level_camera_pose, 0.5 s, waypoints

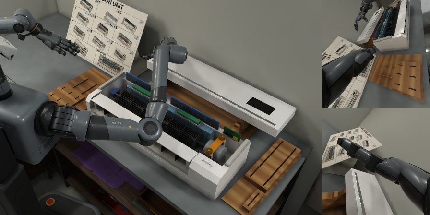R 27 942 1331, 1 89 46, -23 -44 87, 65, tips 124 25 44, 29 106 123, 6 107 125, -18 107 121. L -496 953 1337, 0 100 0, -100 0 -4, 28, tips 58 -103 74, 33 -143 96, 6 -153 101, -22 -144 97. Base. Camera 1165, 0 69 72, 100 0 0
R507735583501589546477456587065t500500500i500500500m500500500r500500500 L376738584500600500400500496028t500500500i500500500m500500500r500500500 B500500500

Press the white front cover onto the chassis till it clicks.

R516731563490577563531442576065m500499499 L409724575542591493411539477028t501500500i500500501
